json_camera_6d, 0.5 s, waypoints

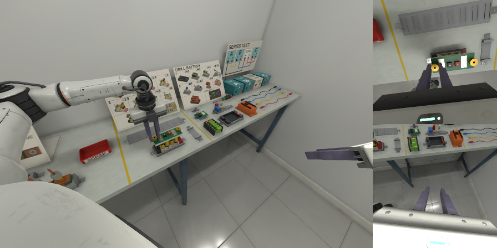R 423 98 402, -12 27 96, 98 -14 16, 36. L -146 61 571, 0 77 64, 85 -34 41, 23. Base. Head 27 40. Camera 515, 0 -77 -64
{"right": {"position": [0.423, 0.098, 0.402], "rotation": [-0.175, -0.953, 0.246, 0.977, -0.138, 0.160], "gripper": 0.036}, "left": {"position": [-0.146, 0.061, 0.571], "rotation": [-0.532, -0.541, 0.651, 0.847, -0.340, 0.409], "gripper": 0.023}, "base": [0.000, 0.000, 0.000], "head": [0.473, 0.696]}

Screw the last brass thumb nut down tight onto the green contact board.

{"right": {"position": [0.423, 0.098, 0.402], "rotation": [-0.175, -0.953, 0.246, 0.977, -0.138, 0.160], "gripper": 0.036}, "left": {"position": [-0.146, 0.061, 0.571], "rotation": [0.516, -0.548, 0.659, 0.857, 0.332, -0.394], "gripper": 0.000}, "base": [0.000, 0.000, 0.000], "head": [0.471, 0.697]}
